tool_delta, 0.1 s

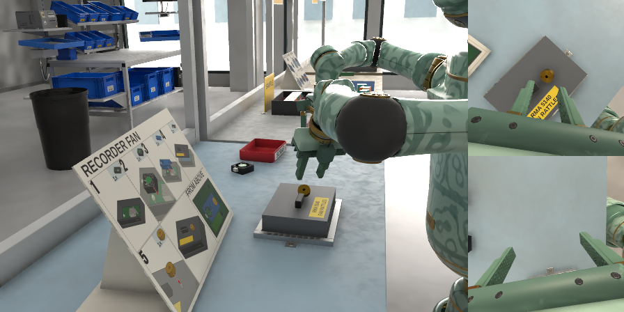R 250 345 1245, 1 100 -1, 95 -1 -30, 110. L 162 351 971, -14 88 45, 97 3 24, 40. Camera 1350, -1 30 95, 100 3 0

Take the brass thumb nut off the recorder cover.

R501500500 L502497501496505509500
